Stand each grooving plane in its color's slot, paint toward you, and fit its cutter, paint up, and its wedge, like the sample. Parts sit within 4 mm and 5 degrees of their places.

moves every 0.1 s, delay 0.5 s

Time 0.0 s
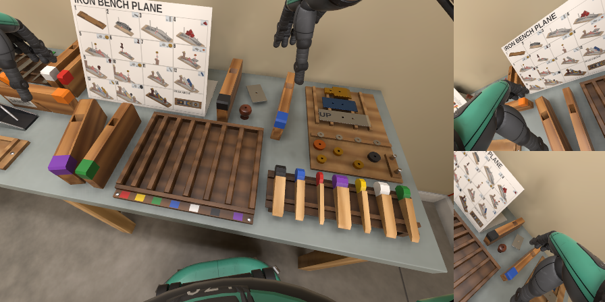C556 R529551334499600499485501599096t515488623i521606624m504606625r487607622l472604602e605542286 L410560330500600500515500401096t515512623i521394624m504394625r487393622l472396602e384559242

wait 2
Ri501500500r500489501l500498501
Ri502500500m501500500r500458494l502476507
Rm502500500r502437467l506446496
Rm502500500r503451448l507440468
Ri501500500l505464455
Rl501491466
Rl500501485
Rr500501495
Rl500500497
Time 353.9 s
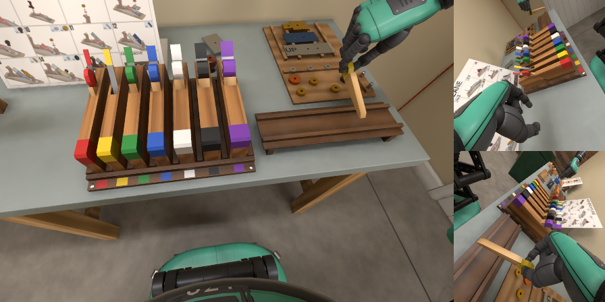C561 R561562333498598519401501485000t515536624i516558625m507545563r490542556l478541551e621539261 L389554306500600500412500453018t515476625i515430626m507457574r490460566l479461560e374532220

R440497499510500502500e474509527
R440497499509500501500e471506528
R440497500509500502500
R440498500509500502500
R440498500510500502500
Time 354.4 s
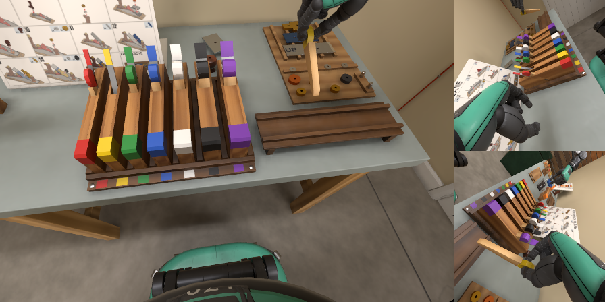C561 R534549335494592538401500485000t515536624i516558625m507545563r490543556l478541551e613544273 L389554306500600500412500453018t515476625i515430626m507457574r490460566l479461560e374532220

R440498500510500501500
R440498500509500502500
R440499500509500502500
R440499500509500502500
R440498500510500501500
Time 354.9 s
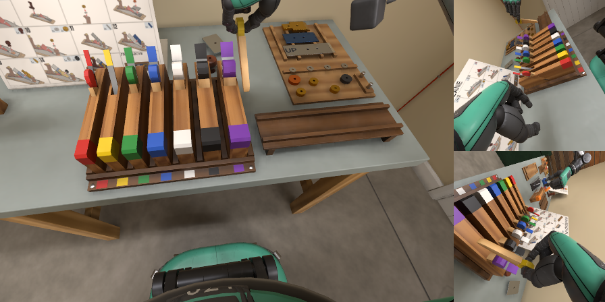C561 R504548335492585552401500486000t515536624i516558625m507545563r490543556l478541551e596548288 L389554306500600500412500453018t515476625i515430626m507457574r490460566l479461560e374532220

R440498500510499501500
R441499500509499501500
R442501500509500502500
R454508501508500502500
R473518501
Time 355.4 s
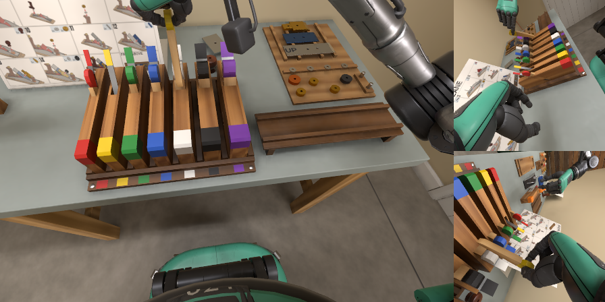C561 R473546335490576565401500486000t515536624i516558625m507545563r490543556l478541551e573548299 L389554306500600500412500453018t515476625i515430626m507457574r490460566l479461560e374532220

R491520501
R499513501
hold
hold
hold
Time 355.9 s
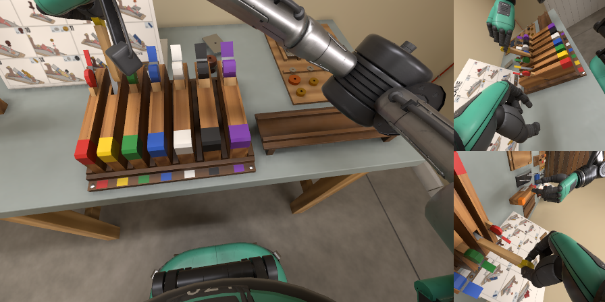C561 R445545335489565575401500485000t515536624i516558625m507545563r490543556l478541551e550546301 L389554306500600500412500453018t515476625i515430626m507457574r490460566l479461560e374532220

R498504502
R496507504
R495508505
R496507504
R497505503t502513496l500501500
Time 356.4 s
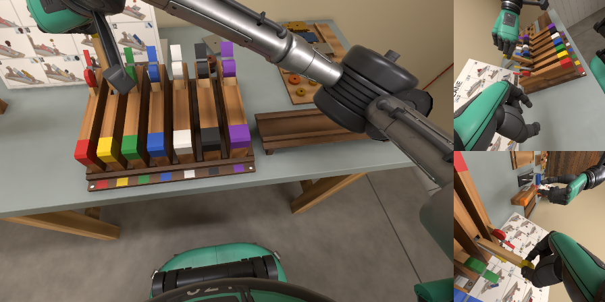C561 R442551335488564576401499485000t515536624i516558625m507545563r490543556l478541551e549548300 L389554306500600500412500453018t515476625i515430626m507457574r490460566l479461560e374532220

R498504502
R498503502
R498504502
R498503502
R498504502
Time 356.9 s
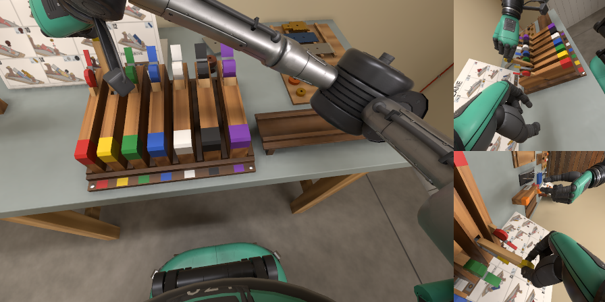C561 R440554337489564576401500485000t515536624i516558625m507545563r490543556l478541551e548549300 L389554306500600500412500453018t515476625i515430626m507457574r490460566l479461560e374532220

R499504501
R500504499
R501505496e503500501
R502506495
R503507494
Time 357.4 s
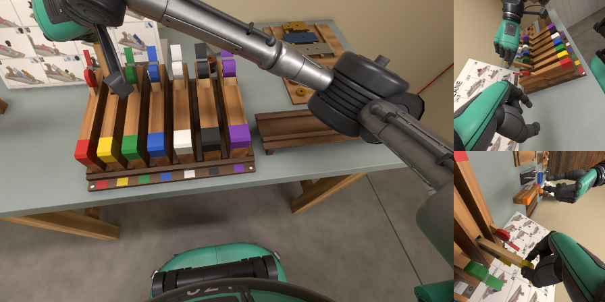C561 R439556338488564576401500485000t515536624i516558625m507545563r490543556l478542551e547550300 L389554306500600500412500453018t515476625i515430626m507457574r490460566l479461560e374532220

R503507494
R501504495
hold
hold
hold
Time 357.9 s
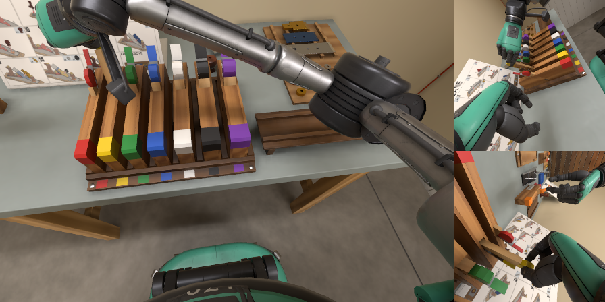C561 R439558337488564576401500485000t515536624i516558625m507545563r490543556l478542551e548550300 L389554306500600500412500453018t515476625i515430626m507457574r490460566l479461560e374532220

R501503498499500500500t504520492i504481492m500500501r500500501
R503507496498500500500t504527488i505474487
R503512493497500501500
R503514491497500501500t502527488i502473486m500500499r500501499
R503516487i504473487
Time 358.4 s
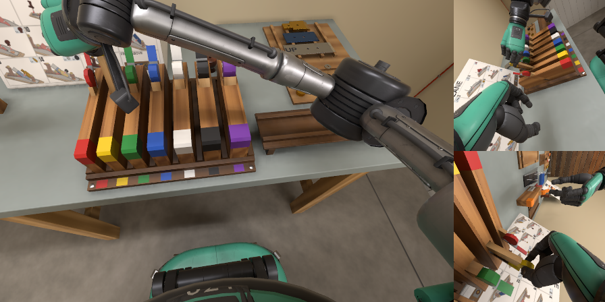C561 R439560336488564576401499485000t515536624i516558625m507545563r490543556l478542551e549552299 L389554306500600500412500453018t515476625i515430626m507457574r490460566l479461560e374532220

R503516486
R502514487
R501510491
R501508492
R501507492
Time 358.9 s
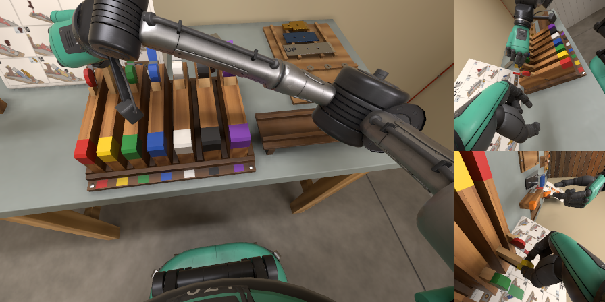C561 R440565332488567574401498485000t516537624i517557625m507545563r490543556l478542551e550554298 L389554306500600500412500453018t515476625i515430626m507457574r490460566l479461560e374532220

R500505494
Rt506527488
hold
hold
R500500498
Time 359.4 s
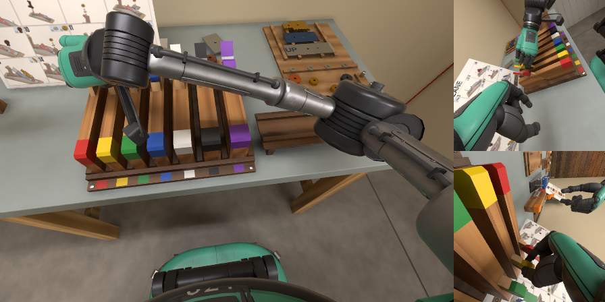C561 R441571328488567574401498485000t514537624i516557625m507545563r490543556l478542551e552559296 L389554306500600500412500453018t515476625i515430626m507457574r490460566l479461560e374532220

R500500500
R500500501
R500499502
hold
hold
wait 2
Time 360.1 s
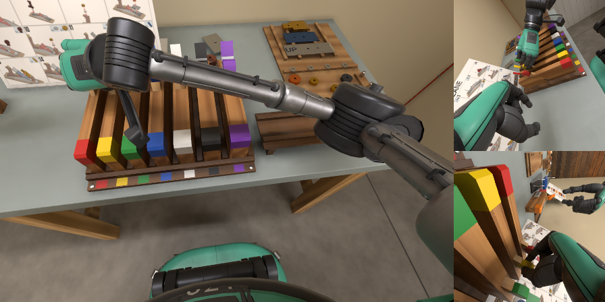C561 R441572328488567574401498485000t515537624i516557625m507545563r490543556l478542551e552559296 L389554306500600500412500453018t515476625i515430626m507457574r490460566l479461560e374532220

Rt504521492i504480491
Rt501507498i501493498
Rt500499500i500501500
Rt500499500i500501500
Rt500499500i500502500
Rt500498500i500502500
Rt500494500i499505500m500500502r500499501l500499501
Rr500499502l500500503
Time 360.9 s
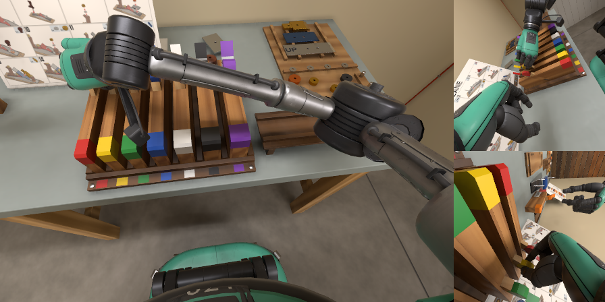C561 R441571328488567573401498485000t516536624i516557625m507545563r490543556l478542551e552559296 L389554306500600500412500453018t515476625i515430626m507457574r490460566l479461560e374532220

Rt500497500m500499507r500498506l500499504
Rm500497506r500499504l501498505
R500499499m500499506r500497504
R501492493499500500500m500500505r500498504l500500502
R502483488497500500500l500500502
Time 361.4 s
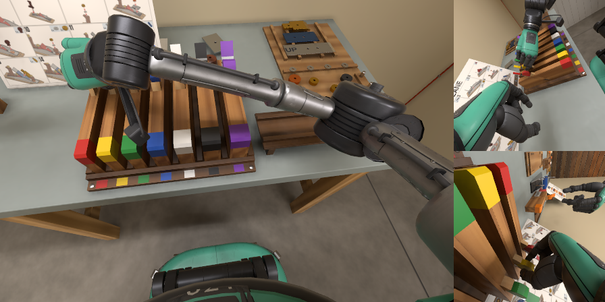C561 R441571328488567573401498485008t515531625i515563626m507545564r490543556l478542552e552559296 L389554306500600500412500453018t515476625i515430626m507457574r490460566l479461560e374532220

R501469488492501499500
R501460491487501498500t500498500i500502500r500501502l501499502
R501461489486500497500t500497500i500503500
R502470485488500498500t500498500i500502500
R502479482491500499500t500496500i500504500
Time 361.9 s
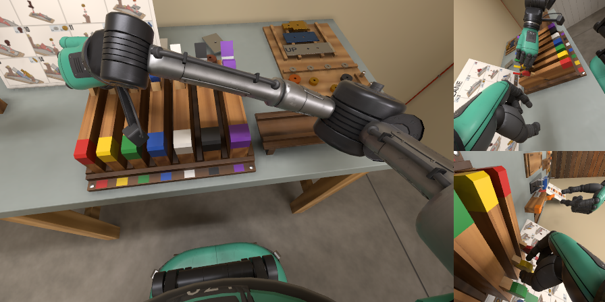C561 R442570327488567573401498485010t515529625i515565626m507543573r490539564l478540557e552559296 L389554306500600500412500453018t515476625i515430626m507457574r490460566l479461560e374532220

R503484481493500499500t500498500i500502500
R503486481494500499500t500494500i500505500
R503487482495500499500t500499500i500501500
R502487481495500499500t500494500i500506500
R502487481495500499500t500499500i500501500
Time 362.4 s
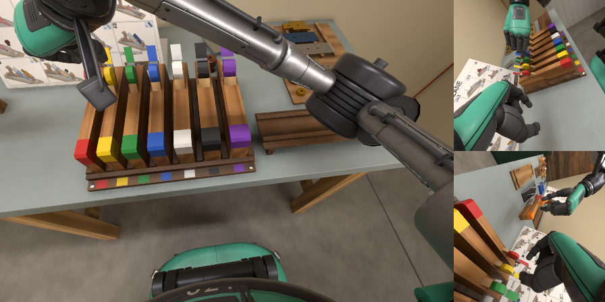C561 R443554320490581558401498486014t515527625i515567626m507543574r490540566l479539560e546551299 L389554306500600500412500453018t515476625i515430626m507457574r490460566l479461560e374532220

R502486481494500499500t500494500i500506500
R503487482494500499500t500499500i500501500
R503487481495500499500t500494500i500506500e494490501
R503487482495501499500t500499500i500501500e498485503
R502488483495501499500t500494500i500506500e501480505
